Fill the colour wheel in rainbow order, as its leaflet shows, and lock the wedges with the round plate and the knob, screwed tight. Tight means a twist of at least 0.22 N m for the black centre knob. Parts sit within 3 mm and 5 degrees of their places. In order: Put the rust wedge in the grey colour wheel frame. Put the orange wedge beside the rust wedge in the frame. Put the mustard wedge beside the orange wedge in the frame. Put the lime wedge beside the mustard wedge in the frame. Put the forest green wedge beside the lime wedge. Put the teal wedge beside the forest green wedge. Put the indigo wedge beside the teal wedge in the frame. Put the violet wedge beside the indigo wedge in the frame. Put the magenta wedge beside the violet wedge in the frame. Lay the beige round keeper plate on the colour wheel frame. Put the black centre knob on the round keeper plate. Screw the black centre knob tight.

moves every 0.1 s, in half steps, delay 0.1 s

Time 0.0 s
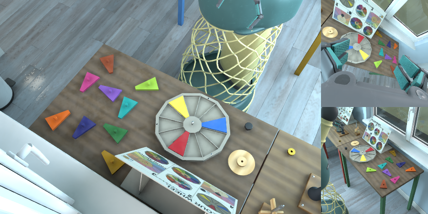C562 R553680428444564447418468548112e500591527

hold
B500500504
B500500514
B500500527
R503500499 B500500540
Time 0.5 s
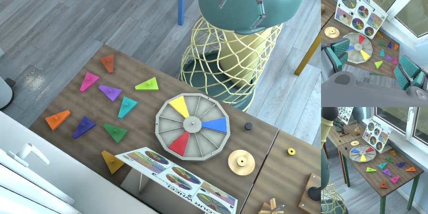C562 R558680427447564445416468544112e500591523

B500500552
R503500499 B500500561
B500500568
B500500573
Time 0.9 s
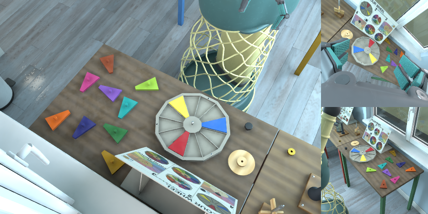C562 R576680425455564437410468531112e504591513

B500500574
B500500574
B500500570
B500500564
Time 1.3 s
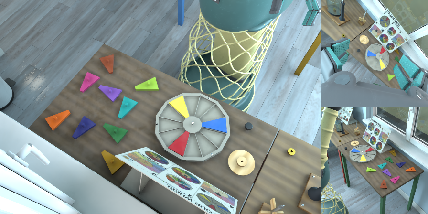C562 R602680426470564429406468511112e512591496

B500500556
B500500545
B500500534
B500500520
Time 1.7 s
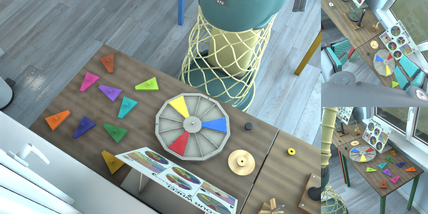C562 R622680431483564425405468495112e523591483

R498500499
hold
R497500501
hold
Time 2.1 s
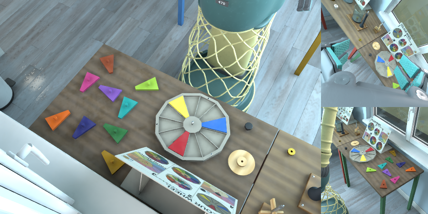C562 R623680431484564425405468493112e523591482

hold
hold
R498500499
R493500497500502500500
R482498490498506499500
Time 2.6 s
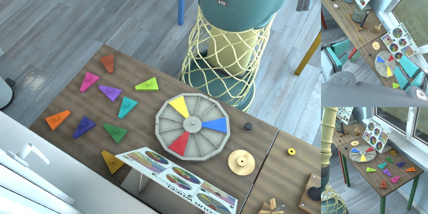C562 R622680431484564425405468494112e523591482

R470498483497508497500
R459500478497510497500
R444500472497514497500e468504498
R435500468497518497500e462506497
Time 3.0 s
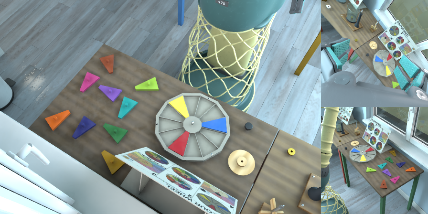C562 R615680427480563425405470501112e519591483

R424502464495522496500e456506501
R412502463493524495500e451506503
R399504462493526495500e444506504
R388508461493528495500e439508505
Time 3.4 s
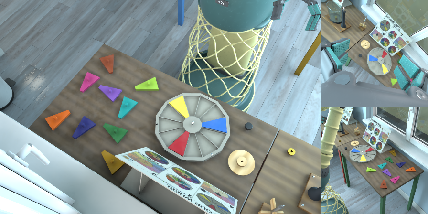C562 R597680419470561426405474517112e509593482

R377514463493532495500e434512507
R366518467493534495500e429514509
R359522473492536494500e424516509
R351526478492538494500e421520512
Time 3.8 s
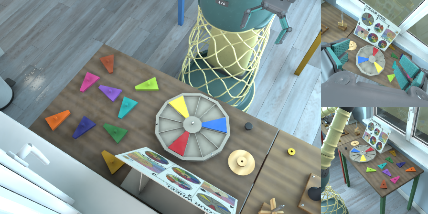C562 R569683411456559432411480541112e494595484

R341534485493540495500e418524515
R337542494493540495500e417528517
R335548506493542495500e413532520
R334554517493542497500e413536522
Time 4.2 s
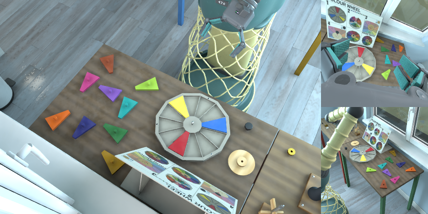C562 R530693409439558446428489569112e471603488

R336560528494542498500e414538524
R339564536494542498500e414542529
R347566544496540498500e417546532
R357568550496538498500e418548535
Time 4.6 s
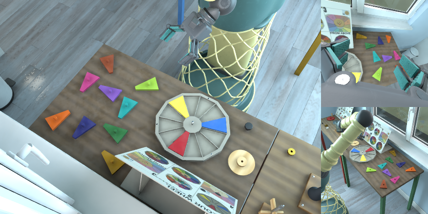C562 R499705415428558461449494586112e456610493

R366568554496536498500e419550537
R378566557497532497500e424552542
R390564555499528497500e427552543
R400564556499526497500e431554545
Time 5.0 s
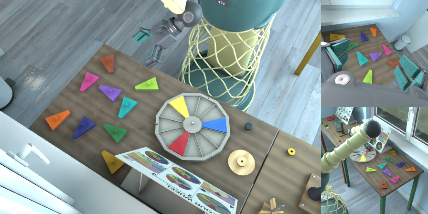C562 R471719426423560479472497596112e438621502

R409564555497524497500e437554547
R416560554497520497500e441554551
R423560554500518496500e444554550
R430558553500518496500e450552551
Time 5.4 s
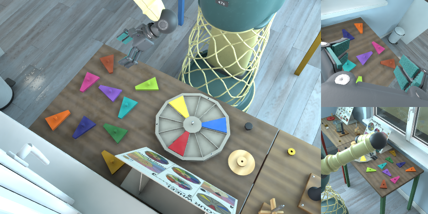C562 R451733438422562491488499599112e423633512

R437558551500518496500e456550549
R442556554499516497500e459550550
R450552552499514497500e464546548
R456552553499514497500e467544547
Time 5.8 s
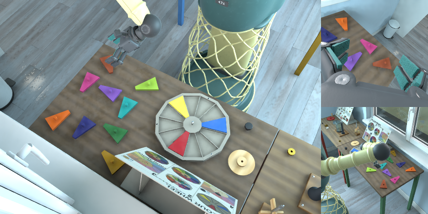C562 R437746450424565500500500600112e413644524

R461548551499512497500e473540543
R467544547501512498500e477536540
R472540545502510496500e482534538
R476536542501510498500e483530536
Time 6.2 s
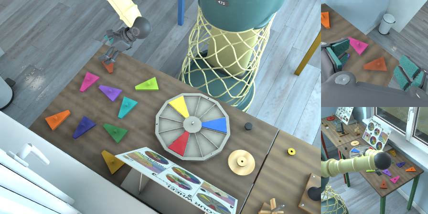C562 R428757462426567507510500599112e406655536

R480532537501508498500
R485528531501506498500
R487522525501506498500
R491516520
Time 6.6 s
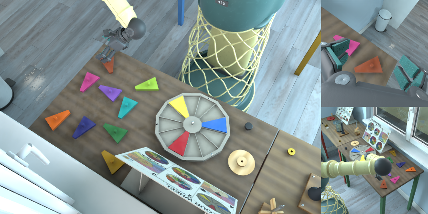C562 R424764469427568512516500599112e404660541

R494510515500504500500
R498506510
hold
hold
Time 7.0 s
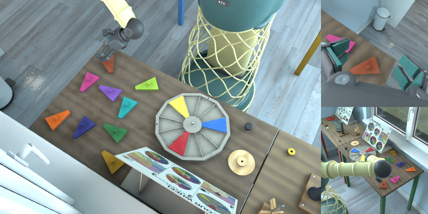C562 R423765471428568513518500598112e403661543

R501498498
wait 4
R503498499
hold
hold
R501500498
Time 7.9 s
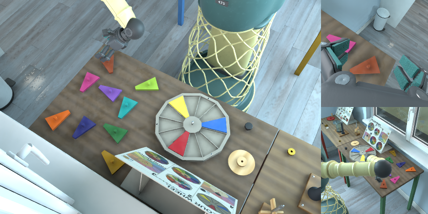C562 R423765471428568513517500598112e403661543

hold
R502506501500500500477
R502520501
R501538498500500500460
R501554498500498500460
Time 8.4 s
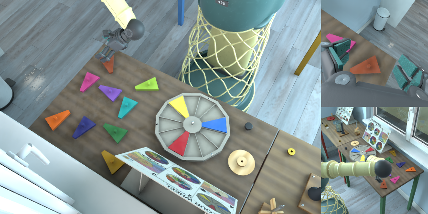C562 R423768471428568513517500598089e403663540

R500556500500498500460
R502550501500500500474
R502540501500500500483
R503528499
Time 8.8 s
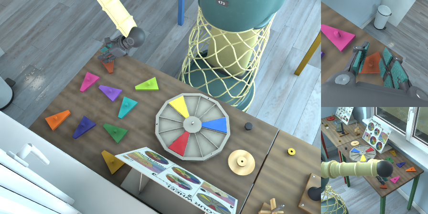C562 R423779471428568513517500599034e402667535

R502516501
R502506501
hold
R501500498500500500469
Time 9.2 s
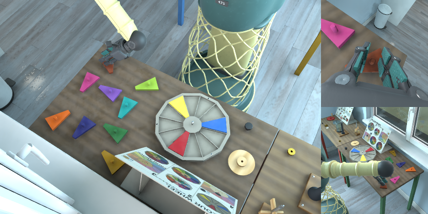C562 R423783471428568513517500599031e402670533

hold
hold
hold
R500496500
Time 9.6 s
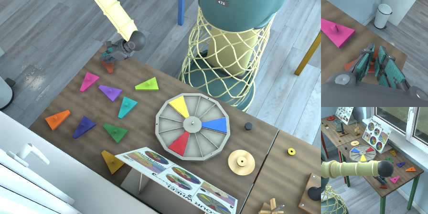C562 R423783470428568513517499599013e402670533

R500482500
R503464499
R508440492500496500500
R514424482500492500500
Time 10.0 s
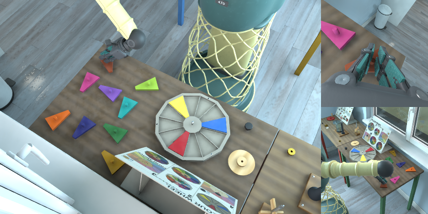C562 R423779470428568512517500599013e402668535

R530434460499482502500e510466496
R545456439499472502500
R553480427499466502500
R554492425499464502500
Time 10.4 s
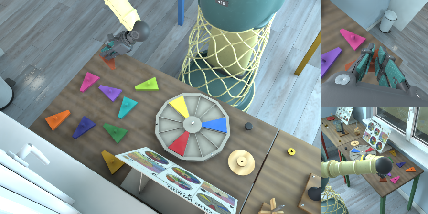C562 R429766462426568502503500600013e405660534

R555498428499464502500
R555500428499464502500
R555502428499462502500
R555500428499462502500
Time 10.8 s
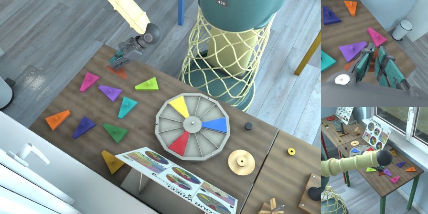C562 R441765446427566483477500597013e409657519

R555500426497464501500
R555500426498464499500
R555500426500462500500
R554500429499462502500
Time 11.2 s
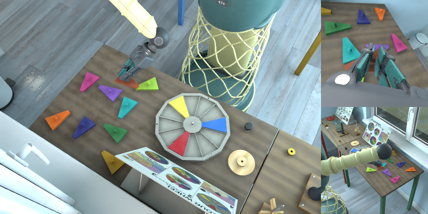C562 R453765430433565464452500588013e414655507

R555500428499464502500
R555500428499464502500
R555500428501464503500
R555500428499462502500
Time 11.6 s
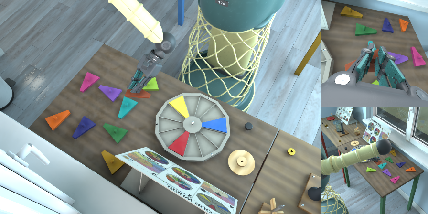C562 R465765415444564447430498572013e420654498

R555500426500462500500
R556500428502464501500
R556500428501464503500e523494466
R556500428499462502500e524492469
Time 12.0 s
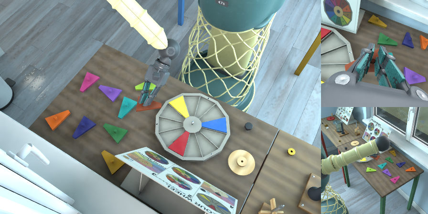C562 R477765399459564435414496550013e425653490

R555500428499462502500
R554500429502462501500
R553502431502464501500
R550506432501466503500
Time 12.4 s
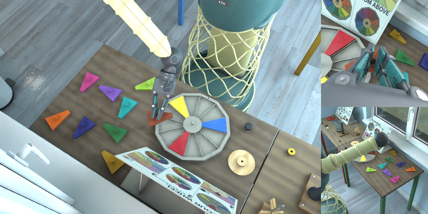C562 R489765383477564426403494525013e431651482

R545520439501468503500
R539532449502474501500
R525536467500482500500
R511530485
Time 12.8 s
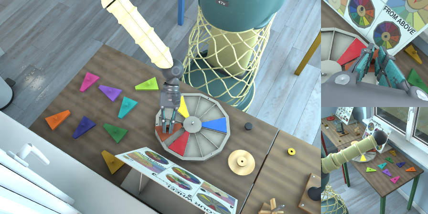C562 R499769370493565424400492502013e436654475

R502518496
hold
hold
hold
